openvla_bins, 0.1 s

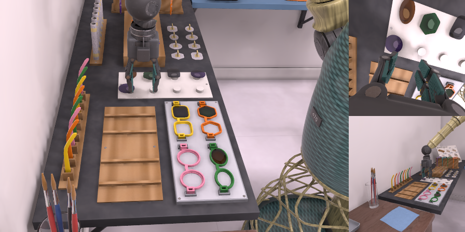R -88 -95 1039, -6 78 62, 99 -1 10, 55. Camera 640, 6 -78 -63

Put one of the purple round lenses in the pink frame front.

117 123 133 128 128 128 124
